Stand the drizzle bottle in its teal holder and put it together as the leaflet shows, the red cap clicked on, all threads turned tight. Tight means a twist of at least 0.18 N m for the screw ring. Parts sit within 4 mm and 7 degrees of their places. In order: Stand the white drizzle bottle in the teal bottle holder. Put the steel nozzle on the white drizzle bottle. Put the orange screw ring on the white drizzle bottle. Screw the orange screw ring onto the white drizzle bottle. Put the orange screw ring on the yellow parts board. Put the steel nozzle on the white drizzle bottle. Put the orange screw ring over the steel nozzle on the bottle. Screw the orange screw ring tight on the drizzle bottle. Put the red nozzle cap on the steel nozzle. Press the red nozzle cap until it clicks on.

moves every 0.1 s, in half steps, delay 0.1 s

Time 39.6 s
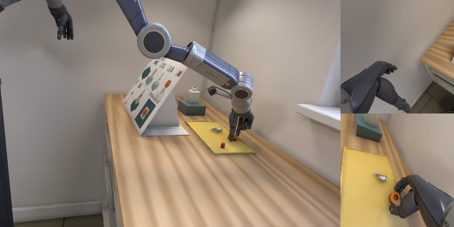C517 R570579459501600501547499588045t515517624i523577626m506577625r490540566l479539560e489502425 L385512530500600500498500400096t515512623i521394624m504394625r487393622l472396602e314497501

Ri500494500m500496501
Rt500505500i500494500
Rt500504500i500494500m500495500
Rt500504500i500494500m500495500
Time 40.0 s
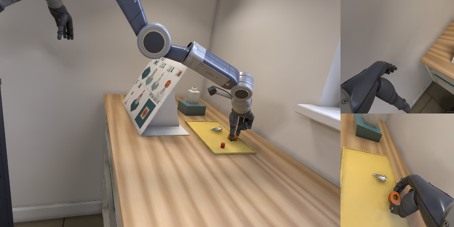C517 R570579459501600501547499588038t515521624i523571626m506575625r490540566l479539560e489502425 L385512530500600500498500400096t515512623i521394624m504394625r487393622l472396602e314497501

Rt500504500i500494500m500495500
Rt500499500i500499499m500496500
Rm500495500
Rm500495500
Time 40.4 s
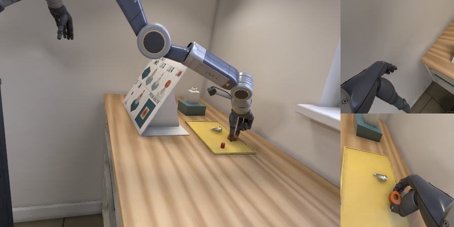C517 R570580459500600500547499588032t515522625i524568626m506569625r490540566l479539560e489502425 L385512530500600500498500400096t515512623i521394624m504394625r487393622l472396602e314497501

Rm500498500
Rt501506500i500498500r500500499
Rt501511498i499496499m500498498r500500497l500500498
Rt501515497i499494499m500495498l500500497
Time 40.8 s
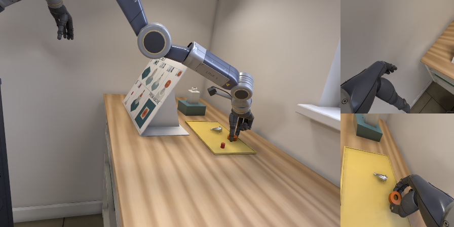C517 R570580459500600500547500588031t515521624i524568625m506567625r490540566l479539560e489502425 L385512530500600500498500400096t515512623i521394624m504394625r487393622l472396602e314497501

Rt501513497r500500497
Rt501513497i499493498m500494498r500500497l501501497
Rr500500497
Rr500500497l501501498
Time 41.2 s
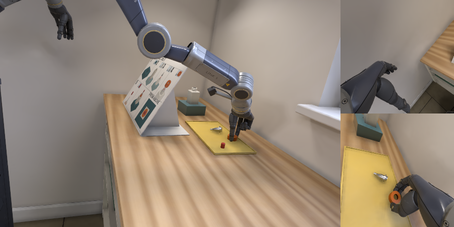C517 R570580458500600500547500588029t515523624i524568625m507567625r490540562l479539556e489502425 L385512530500600500498500400096t515512623i521394624m504394625r487393622l472396602e314497501

R498498499r500500497l500500498
R497480503500498500500
R493460511500496500500t501511498i500494499m499495499r500501497l500500498
R485448527500488500500t501509498i500495499m499496499
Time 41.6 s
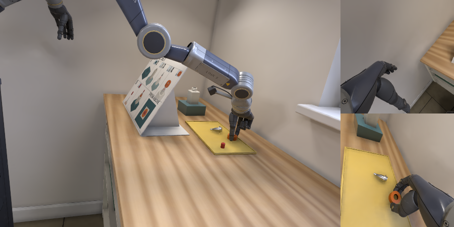C517 R570578459500600500547500588029t515523624i523568625m507567625r491540559l479540553e488502425 L385512530500600500498500400096t515512623i521394624m504394625r487393622l472396602e314497501

R478444544500480500500l500501498
R472446559500474500500r499501499
R467452572502470501500l500501499
R465456580502468501500
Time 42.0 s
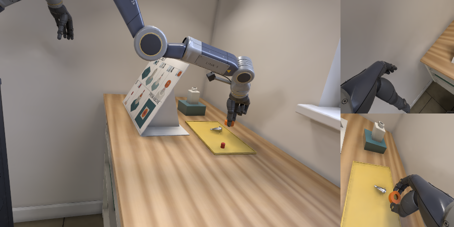C517 R565567468500600500534500594029t515523624i524568625m506567625r490541557l479541551e486504427 L385512530500600500498500400096t515512623i521394624m504394625r487393622l472396602e314497501

R464456582500466500500t501509499r500502499l500501500
R465456580500466500500
R463458579500468500500
R462458581502468501500
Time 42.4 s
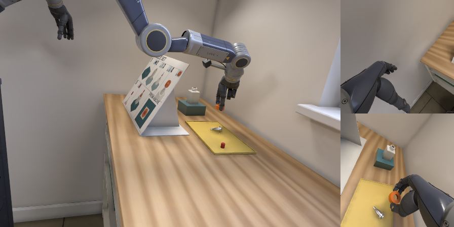C517 R558557486500600500509500600029t515523624i524568625m506567625r490543556l478542551e487501433 L385512530500600500498500400096t515512623i521394624m504394625r487393622l472396602e314497501

R462456581502470501500
R463456579500480500500
R463458579500490500500
R463458579
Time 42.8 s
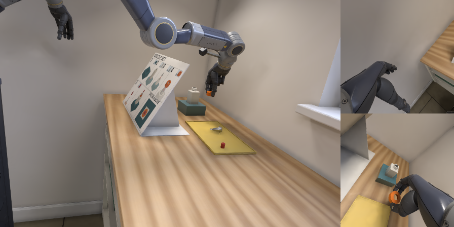C517 R550548505500600500488500599029t515523624i524568625m506567625r490543556l478542551e490496441 L385512530500600500498500400096t515512623i521394624m504394625r487393622l472396602e314497501

R465456580
R466458574
R468464568
R472472561
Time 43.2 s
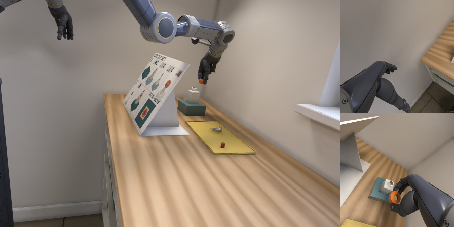C517 R543539523500600500487500599029t515523624i524568625m506567625r490543556l478542551e489492450 L385512530500600500498500400096t515512623i521394624m504394625r487393622l472396602e314497501

R477480550
R483492535
R488504522
R493510511
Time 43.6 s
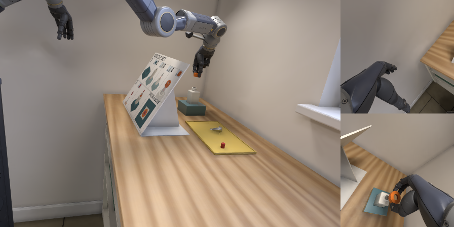C517 R538535534500600500487500599029t515523624i524568625m506567625r490543556l478542551e489488456 L385512530500600500498500400096t515512623i521394624m504394625r487393622l472396602e314497501

R496514501
R499510498
R499506498
R499500498
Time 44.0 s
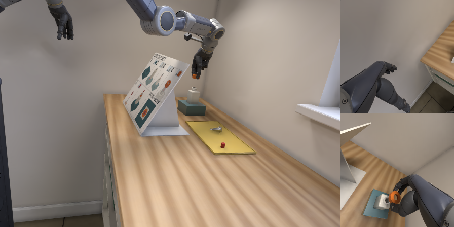C517 R537538536500600500487500599029t515523624i524568625m506567625r490543556l478542551e489487457 L385512530500600500498500400096t515512623i521394624m504394625r487393622l472396602e314497501

hold
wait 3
R499498496
hold
hold
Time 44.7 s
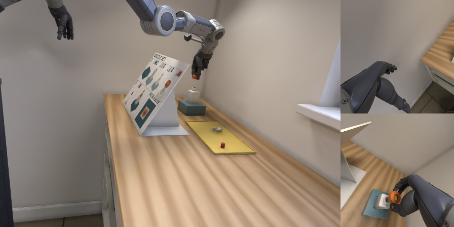C517 R537538536500600500487500599029t515523624i524568625m506567625r490543556l478542551e488487457 L385512530500600500498500400096t515512623i521394624m504394625r487393622l472396602e314497501

hold
R501504498
R500508500
R500512500t500509498i499495499m501496499
R499516498
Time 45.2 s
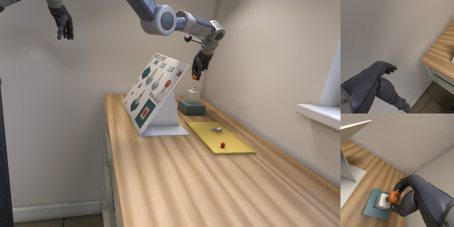C517 R538539536500600500487500599029t515523624i524568625m506567625r490543556l478542551e489487457 L385512530500600500498500400096t515512623i521394624m504394625r487393622l472396602e314497501

R499518498
R499520498
R496518499
R496518499
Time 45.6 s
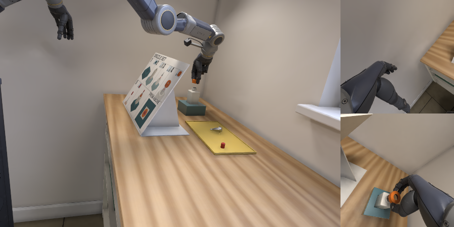C517 R538544536500600500487500599029t514523624i524568625m507567625r490543556l478542551e489486457 L385512530500600500498500400096t515512623i521394624m504394625r487393622l472396602e314497501

R499518498
R499516498
R499514498
R497512497
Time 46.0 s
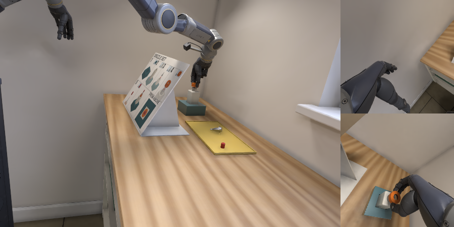C517 R538548536500600500487500599029t514523624i524568625m507567625r490543556l478542551e489485458 L385512530500600500498500400096t515512623i521394624m504394625r487393622l472396602e314497501

R497506497
R497506497
Rt502511498i499494499m499495498
Rt502513497
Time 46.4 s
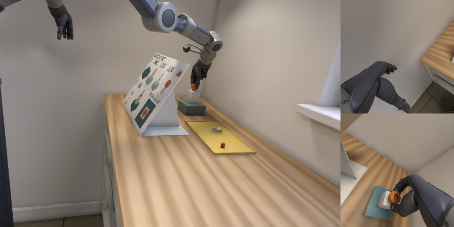C517 R538550536500600500487500599029t514523624i524568625m507567625r490543556l478542551e490484458 L385512530500600500498500400096t515512623i521394624m504394625r487393622l472396602e314497501

Ri499494499
hold
R499504496500502500500
R497504495500514500500
R497504495500530500500
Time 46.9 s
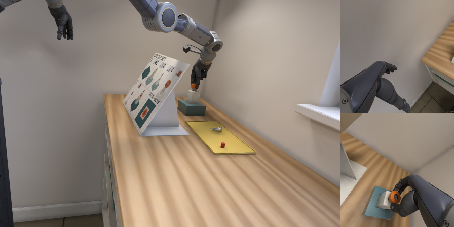C517 R538550536500600501487500599028t514523624i524568625m506566625r490543556l478542551e490484458 L385512530500600500498500400096t515512623i521394624m504394625r487393622l472396602e314497501

R495504495499554502500
R495504495499576502500
R497504495500586500500
R497504497498586499500
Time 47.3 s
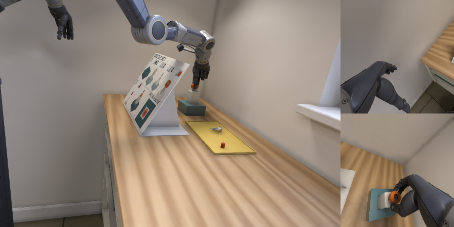C517 R537550536500600500526500597028t514524624i524568625m506566625r490543556l478542551e481496453 L385512530500600500498500400096t515512623i521394624m504394625r487393622l472396602e314497501

R499504498498586499500
R499504498500588500500
R499504498500588500500
R499504498500592500500
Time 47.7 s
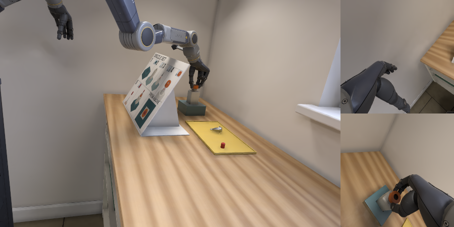C517 R537550536500600500579500561028t514524624i524568625m506566625r490543556l478542551e473501454 L385512530500600500498500400096t515512623i521394624m504394625r487393622l472396602e314497501

R498504499500598500500
R499502498498578499500t501506499i500497499m500498499
R499500496498544499500t501500500i500501500m500501500
R499500496498494499500t500498500i500502500m500502500
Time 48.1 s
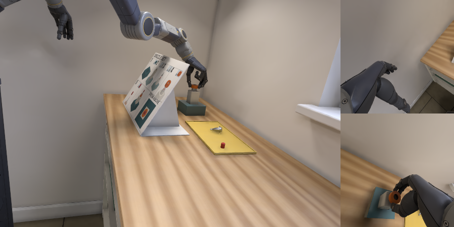C517 R537550536500600501600500501029t513523624i524567625m506567625r490543556l478542551e472491466 L385512530500600500498500400096t515512623i521394624m504394625r487393622l472396602e314497501

R499500496500446500500t501497500i500503500m500503500
R502500492500418500500t500496500i500504500m500504500e510556430
R502496494501406498500t501496500i500506500m500506500r500498502l500499502e537538423
R499498498502404501500r500499504e551516431
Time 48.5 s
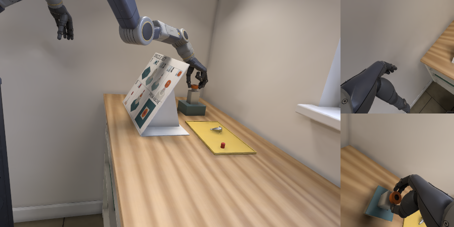C517 R537550536500600500595500531036t514520624i524571625m506570625r490543556l478542551e472498459 L385512530500600500498500400096t515512623i521394624m504394625r487393622l472396602e314497501

R499500498502408501500t501500500r500498507l501498505
R501498498500414500500l500499503
R500498500500416500500t501506500i500495500m500496500r500499506l501499506e545472493
R501498498502416501500
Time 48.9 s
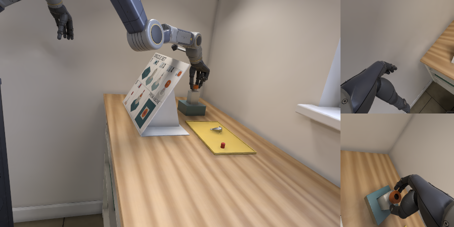C517 R537550536500600499553501585042t514518624i524576625m506575625r490541562l478540555e481499448 L385512530500600500498500400096t515512623i521394624m504394625r487393622l472396602e314497501

R501498496501418502500i500495500
R499494498502440501500t500503500i500495500m500496500
R496494499502470501500t500498500
R497498497500498500500t500499500i500499500m500499501
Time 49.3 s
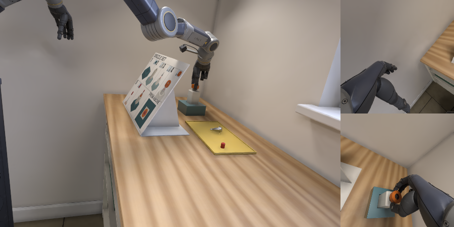C517 R538550536500600500500500600032t515523624i524570626m506570625r490541566l479539560e490489452 L385512530500600500498500400096t515512623i521394624m504394625r487393622l472396602e314497501

R497500497500522500500t500505499i499498499m500501500l500500499
R497502497500550500500t500512498i499497499m500498499r500500497l500500497e465544483
R496500499500576500500t501514497i499495499m500496498e437554494
R499498498500586500500i499494499r500500497l501500497e427546512
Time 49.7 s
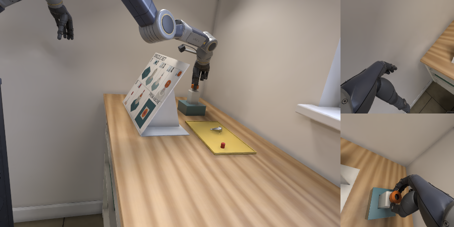C517 R537551536500600500515500599031t515523624i524569625m506569625r490541565l479540558e487494450 L385512530500600500498500400096t515512623i521394624m504394625r487393622l472396602e314497501

R501498498500586500500i499493499m500494499r500500497l501501498
R501498498499586498500t502511498i499492498m500494498l501501498
R501498498499586498500r500500497l500500498
R501500498500586500500l500500498
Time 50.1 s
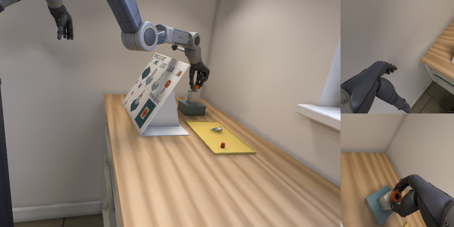C517 R537551536499600500572500569029t514524624i524569626m506569625r490541561l479540555e475501452 L385512530500600500498500400096t515512623i521394624m504394625r487393622l472396602e314497501

R500500500500590500500i499494499r500501497l500500498
R498498499498592499500t502511498i499495499m500496499r500500498
R499496498499568498500t501504500i500498500m500498500r499500500
R501496498501532498500t500499500i500501500m500501500r500500502l500500501
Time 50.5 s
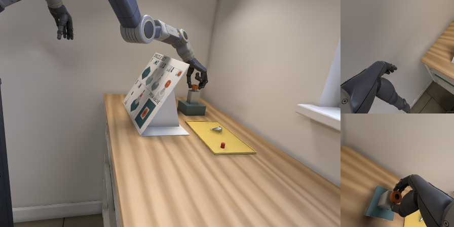C517 R537551536499600500600501509029t514524624i524568625m506569625r490541558l479540553e473493464 L385512530500600500498500400096t515512623i521394624m504394625r487393622l472396602e314497501

R501496496500482500500t500498500i500502500m500502500
R499496496500438500500t500497500i500503500m500503500r500500501
R500498494500414500500t500496500i500504500m500504500e509552432
R501496496500406500500e535532429
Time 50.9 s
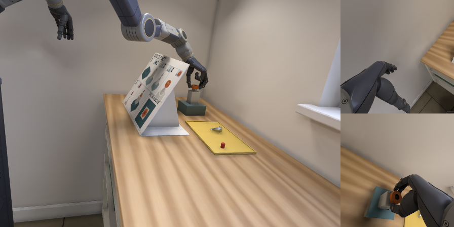C517 R537551536500600500599500517034t514521624i524570626m506571625r490541560l479540554e472495461 L385512530500600500498500400096t515512623i521394624m504394625r487393622l472396602e314497501

R501498498502404501500t500499500i500503500r500500501l500500501e550512437
R498500499502408501500t501500500m500501500r500500502l500500502
R498500499502414501500t501502500i500498500m500499500r500500506l500499506
R500498500502416501500t501506500i500494500m500495500e546470498
